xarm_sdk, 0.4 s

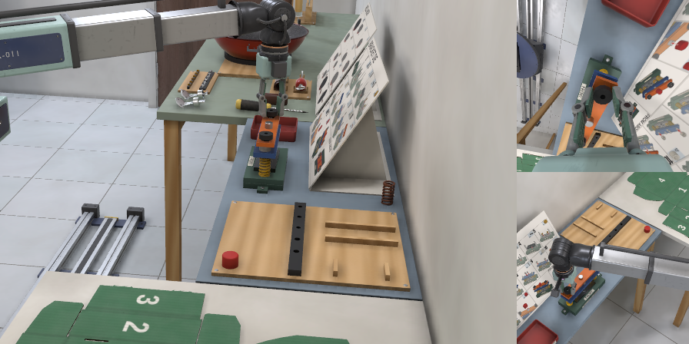R 742 348 932, 0 -1 -100, 92 39 0, 31. Camera 813 -1337 1487, -5 92 -39, 100 7 4
arm.set_servo_cartesian([741.6, 348.5, 932.1, -179.8, 0.3, 113.1])
arm.set_gripper_position(273)

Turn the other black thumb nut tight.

arm.set_servo_cartesian([741.6, 348.4, 932.0, -180.5, 0.1, 49.2])
arm.set_gripper_position(193)
